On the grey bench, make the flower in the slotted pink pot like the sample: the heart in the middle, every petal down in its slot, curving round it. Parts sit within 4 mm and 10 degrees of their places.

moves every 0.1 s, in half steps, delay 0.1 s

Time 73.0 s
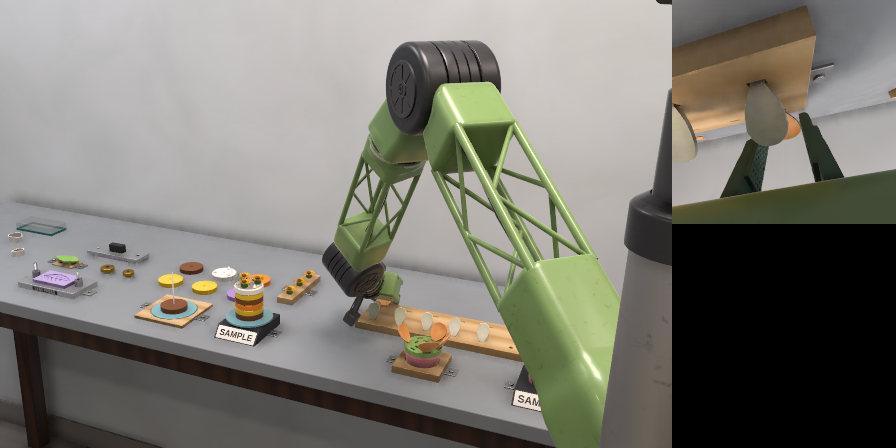C519 R533670620532560574408501539038e538541507

hold
hold
R500500500500500500508
hold
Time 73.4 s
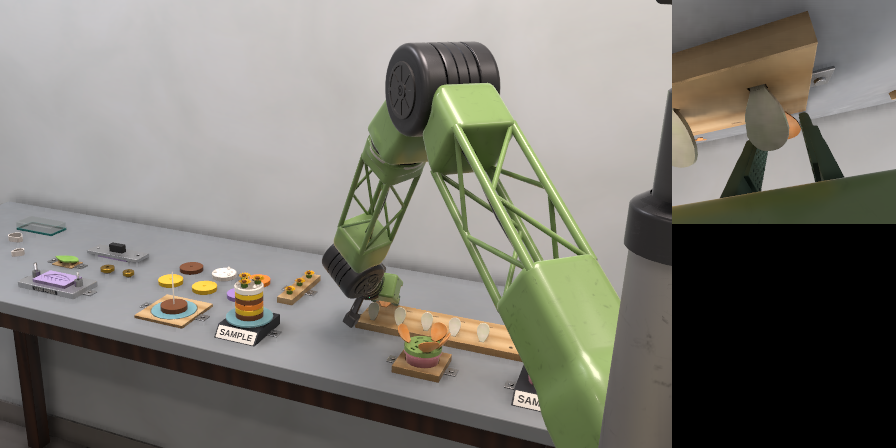C519 R533671620532560574408501539038e538541508

hold
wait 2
R500498500
R500496500
R500492500
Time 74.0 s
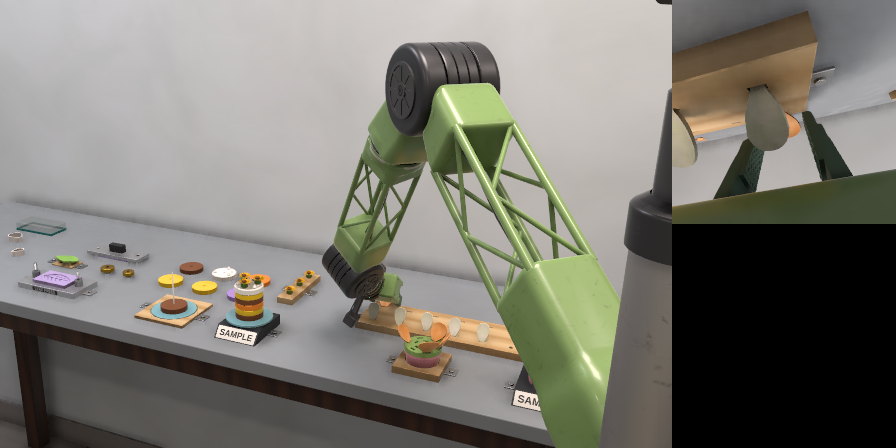C519 R533671620532560574408501539046e538541507

R500488500501500502468
R500480500503504505500
R500474500505512509500
R501478502510528520500
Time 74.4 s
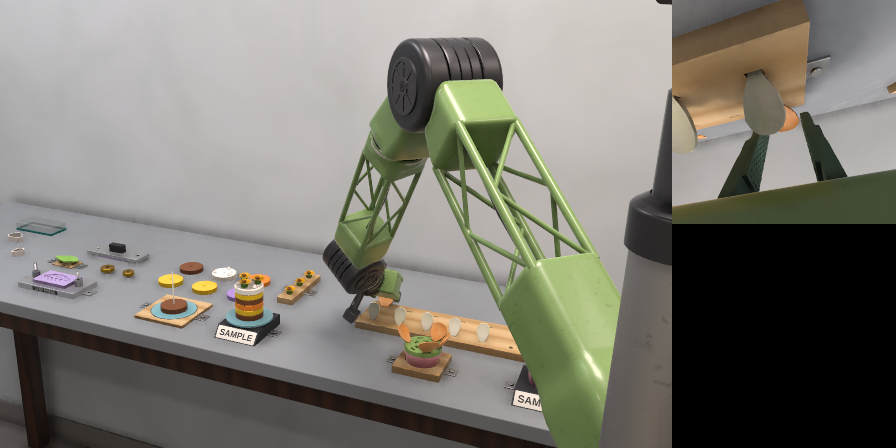C519 R533668620532559574409499541036e539539506

R501486502519546533500
R503492501524560544500
R503492501529568548500
R505494502532574549500
